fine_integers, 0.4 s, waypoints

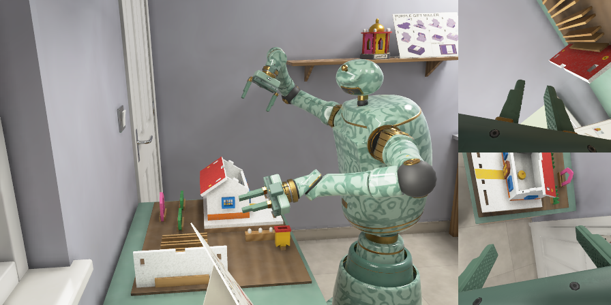R 467 -242 1201, 47 29 -83, 86 8 51, 110. L 587 355 1004, 98 3 -20, -16 77 -62, 28. Base. Camera 701 1462 1479, -6 -96 -28, -100 8 -3
46686,-24192,120052,18543,21718,8197,11000,58673,35457,100397,-6385,16827,-4716,2833,0,0,0

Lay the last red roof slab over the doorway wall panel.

46680,-24206,120062,18543,21716,8190,11000,58606,41365,93762,-1894,17968,-1417,2833,0,1,1
